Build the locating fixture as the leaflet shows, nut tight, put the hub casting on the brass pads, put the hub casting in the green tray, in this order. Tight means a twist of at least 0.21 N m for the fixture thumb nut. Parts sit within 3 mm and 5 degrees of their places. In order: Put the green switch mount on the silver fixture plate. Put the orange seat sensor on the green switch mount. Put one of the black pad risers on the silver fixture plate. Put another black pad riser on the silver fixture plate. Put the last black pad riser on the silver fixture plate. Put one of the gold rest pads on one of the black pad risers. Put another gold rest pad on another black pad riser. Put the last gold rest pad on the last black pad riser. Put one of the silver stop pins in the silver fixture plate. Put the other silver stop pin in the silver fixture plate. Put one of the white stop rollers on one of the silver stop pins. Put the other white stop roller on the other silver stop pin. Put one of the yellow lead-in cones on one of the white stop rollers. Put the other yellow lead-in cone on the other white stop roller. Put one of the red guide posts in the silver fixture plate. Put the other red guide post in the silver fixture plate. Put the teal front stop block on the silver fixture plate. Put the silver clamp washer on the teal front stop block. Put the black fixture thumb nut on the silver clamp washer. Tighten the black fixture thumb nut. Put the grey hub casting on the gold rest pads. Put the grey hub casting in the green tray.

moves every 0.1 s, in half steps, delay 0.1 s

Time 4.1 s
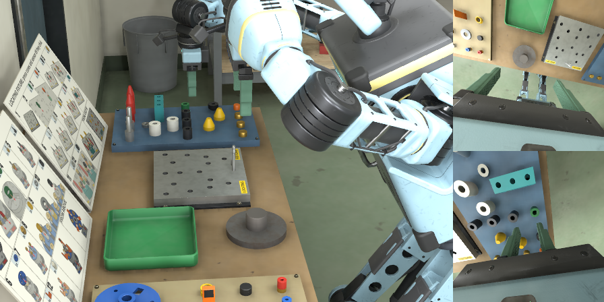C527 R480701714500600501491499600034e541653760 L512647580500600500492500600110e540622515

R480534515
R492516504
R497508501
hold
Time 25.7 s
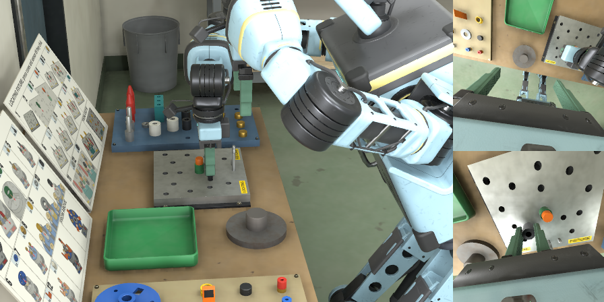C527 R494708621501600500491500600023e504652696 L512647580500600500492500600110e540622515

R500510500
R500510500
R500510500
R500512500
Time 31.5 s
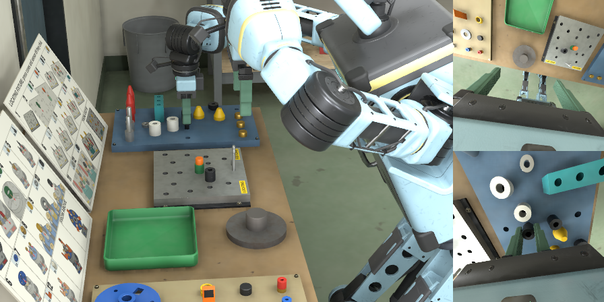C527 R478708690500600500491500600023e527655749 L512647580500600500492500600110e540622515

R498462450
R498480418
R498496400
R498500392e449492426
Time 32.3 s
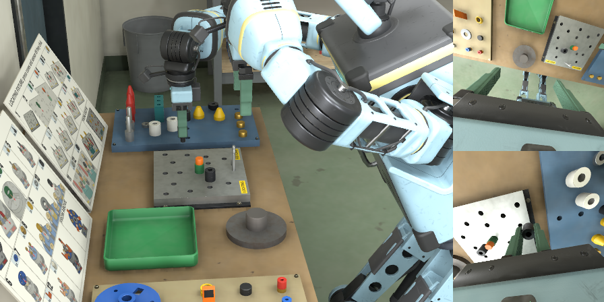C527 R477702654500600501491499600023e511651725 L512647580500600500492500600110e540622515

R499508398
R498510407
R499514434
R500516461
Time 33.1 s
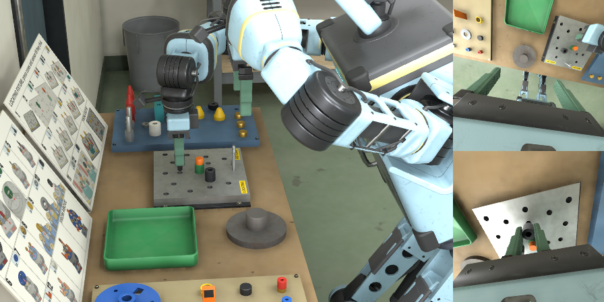C527 R477706629500600501491499600023e504653700 L512647580500600500492500600110e540622515

hold
R500502500501500498500
R499506502
R499510502
R497510501498500499500
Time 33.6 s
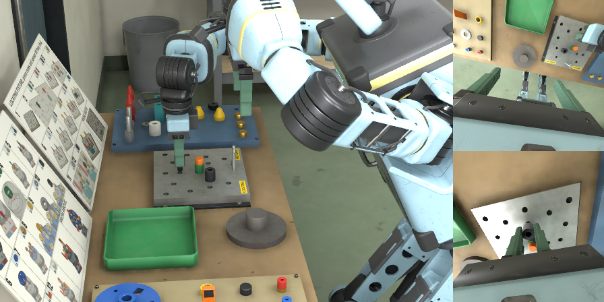C527 R477707629501600501491499600023e504653700 L512647580500600500492500600110e540622515

R500510500
R500510500
R500510500
R500510500
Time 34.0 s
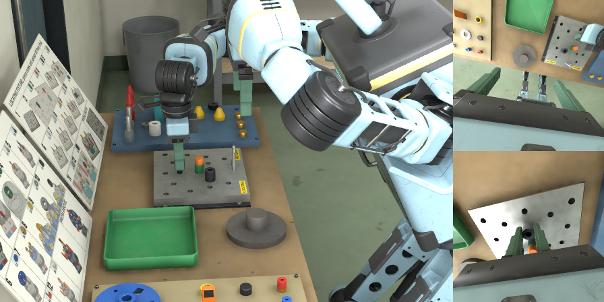C527 R476709629501600500491500600023e504655700 L512647580500600500492500600110e540622515

R500510500
R500510500
R500508500
hold
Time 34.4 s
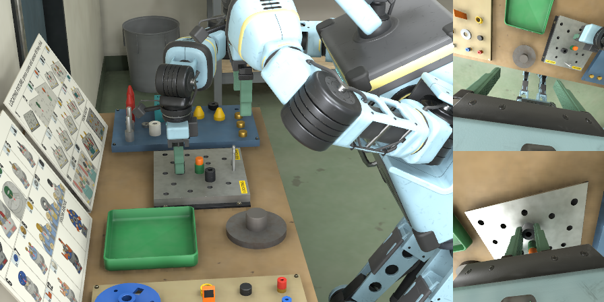C527 R477711629501600500491500600023e504656700 L512647580500600500492500600110e540622515

hold
hold
R500502500500500500515
R500500500500500500511
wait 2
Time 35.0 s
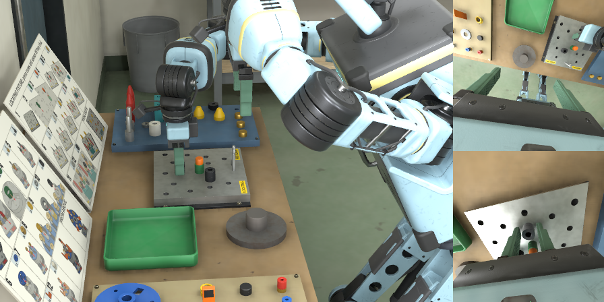C527 R476711629501600500491500600034e504656700 L512647580500600500492500600110e540622515

R500496500
R500480500
R499460502
R499448509
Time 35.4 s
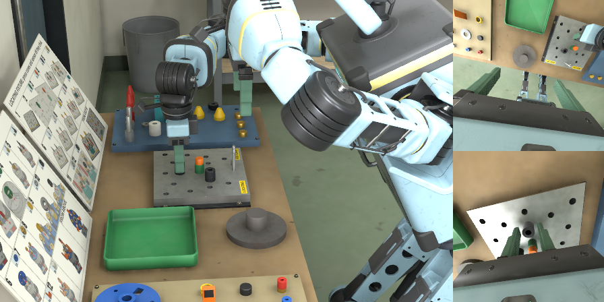C527 R476708629501600500491500600034e504655700 L512647580500600500492500600110e540622515

R500448522
R501466552
R501484580e515486571
R501498602
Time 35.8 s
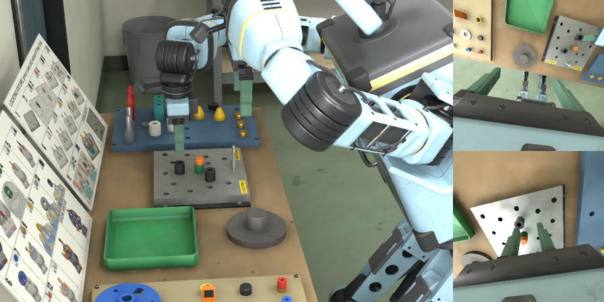C527 R477699637501600500491500600034e505650705 L512647580500600500492500600110e540622515

R500502609
R502506610500500500500
R502506608
R502506608
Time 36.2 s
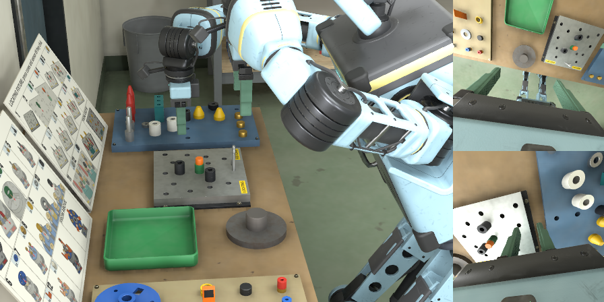C527 R477700661501600500491500600034e512651726 L512647580500600500492500600110e540622515

R500506609502500501500
R499506611e554500573
R500506609
R501508605500500500500
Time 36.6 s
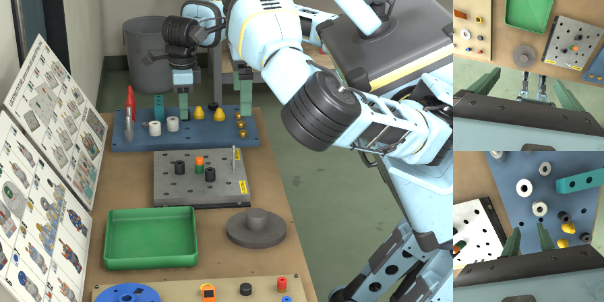C527 R477701685500600500491500600034e522652743 L512647580500600500492500600110e540622515

R501512595
R500516568
R500518539
R499512516
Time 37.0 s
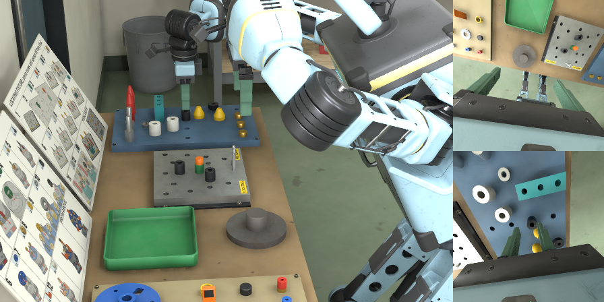C527 R477704703500600500491500600034e533654754 L512647580500600500492500600110e540622515

R499504504
hold
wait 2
R500514500
R502526501
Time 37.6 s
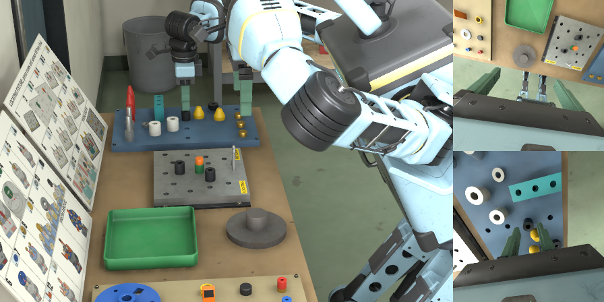C527 R477705704500600500491500600034e534654755 L512647580500600500492500600110e540622515

R502532501
R500528500
R500522500
R500512500
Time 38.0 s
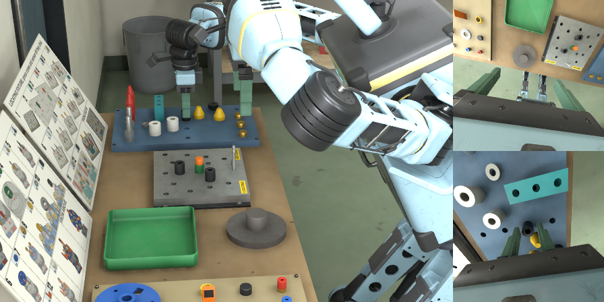C527 R477711704500600500491500600034e534657755 L512647580500600500492500600110e540622515

R500504500
hold
R500500500500500500466
hold
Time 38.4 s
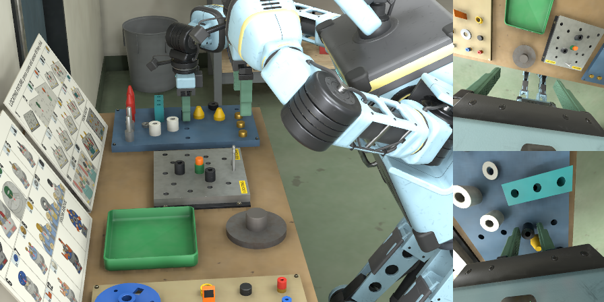C527 R477713704500600500491500600034e534657755 L512647580500600500492500600110e540622515

hold
hold
R500498500
R500484500
R501468498
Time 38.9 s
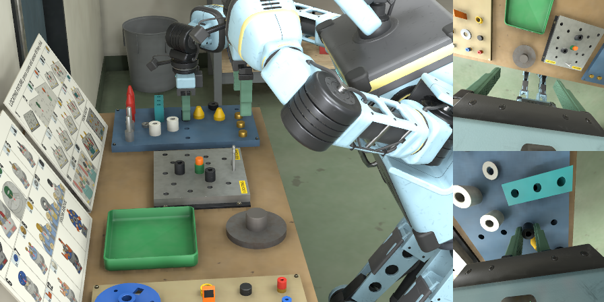C527 R477713704500600500491500600023e534657755 L512647580500600500492500600110e540622515

R502458494e497480498
R504456483e490476490
R510466456
R517480429
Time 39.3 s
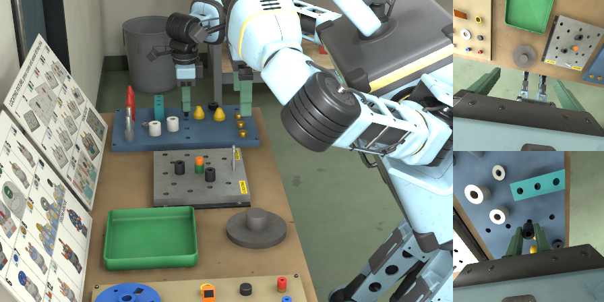C527 R478705702500600500491500600023e533654754 L512647580500600500492500600110e540622515

R521494413
R521498405
R523500402
R525500403e455492445
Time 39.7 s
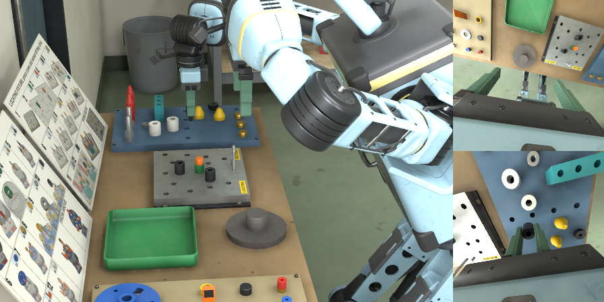C527 R482702685500600501491499600023e526653747 L512647580500600500492500600110e540622515

R525500403e456490441
R524500405e458492437
R524500405501500498500
R523500406
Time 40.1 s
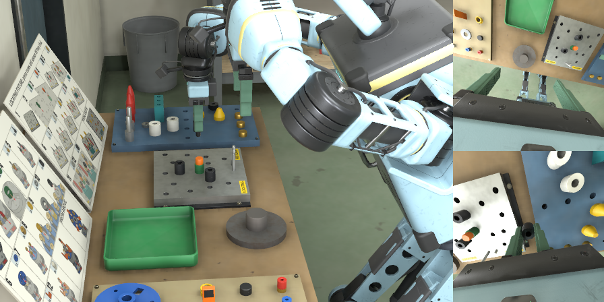C527 R487703664500600501491499600023e516651734 L512647580500600500492500600110e540622515

R521506413
R519508423
R513512446
R507516468
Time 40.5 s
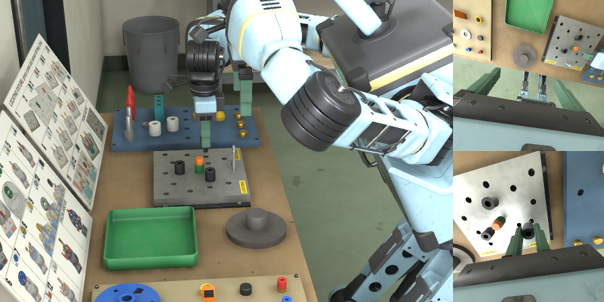C527 R492703645500600502491499600023e508651718 L512647580500600500492500600110e540622515

R503512488
hold
hold
hold
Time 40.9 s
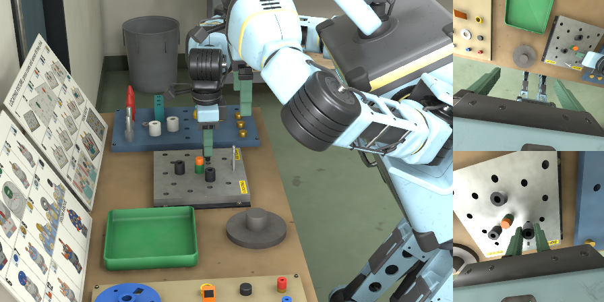C527 R493706640500600501491499600023e507653715 L512647580500600500492500600110e540622515

hold
R500502500
R501504498
R501508498
R500508500
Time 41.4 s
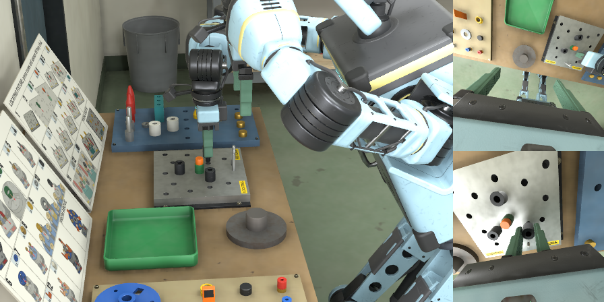C527 R493706640500600501491499600023e507653715 L512647580500600500492500600110e540622515

R500510500
R500510500
R502510501498500499500
R500510500
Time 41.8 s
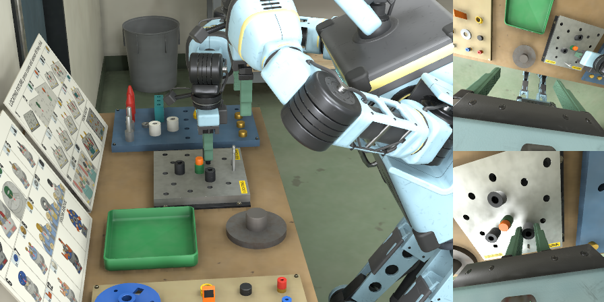C527 R493709640500600501491499600023e507654715 L512647580500600500492500600110e540622515

R500512500
R500512500
R500508500
hold
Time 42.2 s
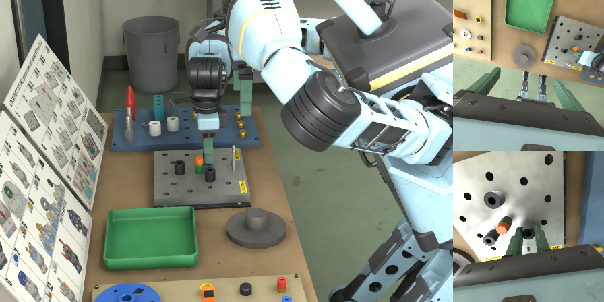C527 R493711640501600500491500600023e507656715 L512647580500600500492500600110e540622515

hold
R500502500500500500514
R500502500500500500511
hold
hold
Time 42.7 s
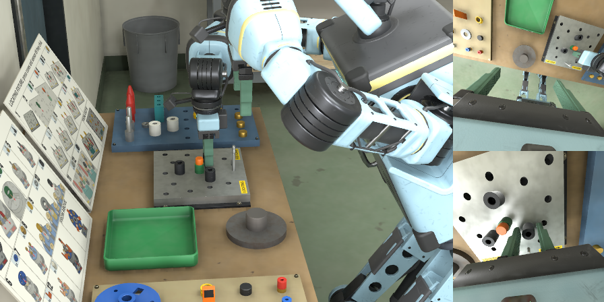C527 R493711640501600500491500600034e507656715 L512647580500600500492500600110e540622515

R500488500
R500470500
R501454503
R504448505
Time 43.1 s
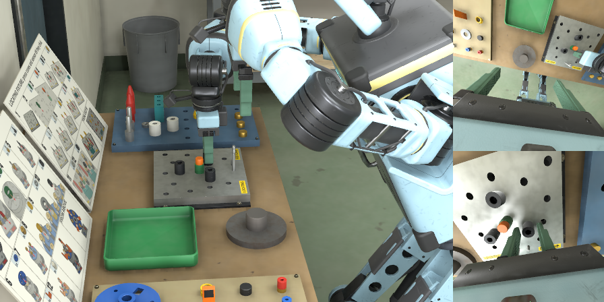C527 R493709640501600500491500600034e507655715 L512647580500600500492500600110e540622515

R513458523e509474523
R527476550e519482550
R538496572e531496572
R545510584
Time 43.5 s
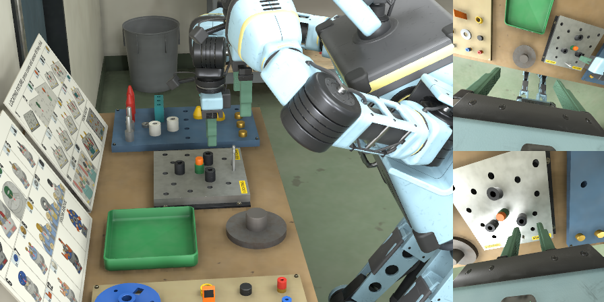C527 R496700646501600500491500600034e509650721 L511647580500600500492500600110e540622515

R547518590
R549520592
R548518586
R546520582502500501500
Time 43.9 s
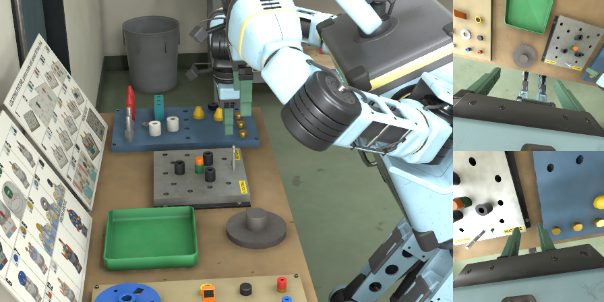C527 R506703665500600500491500600034e520652740 L512647580500600500492500600110e540622515

R535522565
R522524539
R509518518
R503508507
